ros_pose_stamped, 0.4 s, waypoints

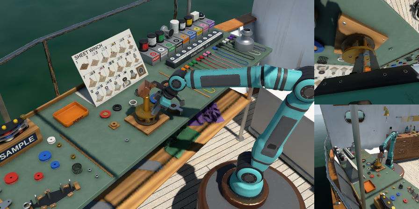R 441 357 89, 30 44 -85, -83 56 0, 18. Base. Camera -597 1037 1168, 64 -43 -64, -56 -83 0
pose: {position: {x: 0.4413, y: 0.3568, z: 0.0893}, orientation: {x: -0.449, y: 0.850, z: 0.128, w: 0.243}}
gripper: {position: 0.0175}
base: {forward: 0.0000, left: 0.0000, turn_left: 0.000}

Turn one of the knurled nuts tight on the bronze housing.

pose: {position: {x: 0.4408, y: 0.3583, z: 0.0880}, orientation: {x: -0.200, y: 0.941, z: 0.056, w: 0.267}}
gripper: {position: 0.0003}
base: {forward: 0.0000, left: -0.0001, turn_left: 0.000}
